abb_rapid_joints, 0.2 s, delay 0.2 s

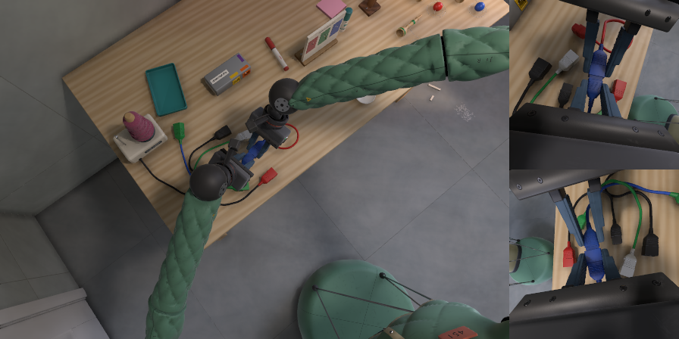R joints 115 16 -130 93 -25 42 -74, 773 108 86, -19 52 -83, 94 34 0, 28. L joints 49 44 -42 113 -100 78 -18, 759 147 85, 20 -58 -79, -94 -33 0, 24. Torso joints 517. Camera 547 239 1007, 19 -11 -98, -49 -87 0
T_ROB_R: MoveAbsJ [115.2,16.4,-130.1,93.1,-25.4,41.9,-74.4], vmax, fine, tool0;
T_ROB_R: g_MoveTo 28.2;
T_ROB_L: MoveAbsJ [49.5,44.5,-42.4,112.6,-99.8,78.5,-18.0], vmax, fine, tool0;
T_ROB_L: g_MoveTo 24.1;
Set_torso [516.9];

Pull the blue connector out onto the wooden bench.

T_ROB_R: MoveAbsJ [115.4,17.2,-130.6,92.9,-26.0,42.7,-74.6], vmax, fine, tool0;
T_ROB_R: g_MoveTo 0.0;
T_ROB_L: MoveAbsJ [49.1,46.1,-41.9,113.1,-98.9,79.0,-18.7], vmax, fine, tool0;
T_ROB_L: g_MoveTo 0.2;
